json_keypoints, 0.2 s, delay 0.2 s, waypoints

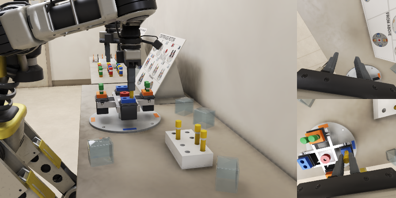R 352 -42 142, 0 0 -100, 0 -100 0, 14. L 329 333 171, 0 0 -100, 82 -57 0, 46. Base. Camera 225 -960 367, 19 94 -28, 98 -20 0
{"right": {"points": [351.9, -42.4, 262.0, 351.7, -25.1, 142.0, 351.7, -59.4, 142.0]}, "left": {"points": [329.3, 333.8, 291.1, 356.0, 314.5, 171.1, 302.1, 352.3, 171.1]}, "base": [0.0, 0.0, 0.000]}

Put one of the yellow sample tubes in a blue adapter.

{"right": {"points": [351.9, -42.8, 242.0, 351.7, -32.2, 122.0, 351.7, -52.2, 122.0]}, "left": {"points": [328.6, 333.9, 290.3, 355.8, 315.0, 170.3, 302.2, 353.1, 170.2]}, "base": [-0.5, 0.0, 0.000]}
